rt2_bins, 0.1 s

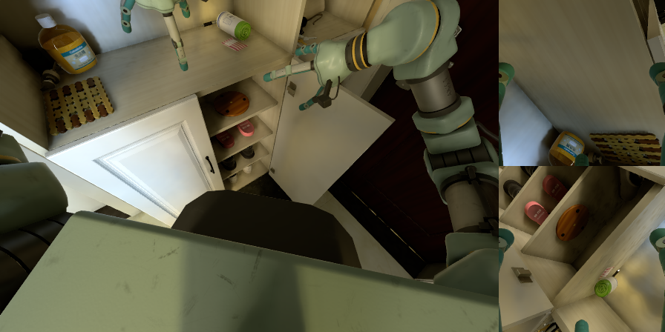R 537 -13 1076, 37 68 -64, 29 57 77, 142, tips 0 -82 146, 71 41 147, -71 41 147. L 523 296 1160, 33 32 -89, -63 -62 -46, 142, tips 0 82 147, 71 -41 147, -71 -41 147. Camera 93 14 1356, 50 10 -86, 19 -98 0

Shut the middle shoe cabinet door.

0 134 110 132 118 131 131 0 128 128 128 128 128 128 128 128 128 128 128 128 128 128 128 0 128 128 128 128 128 128 128 128 128
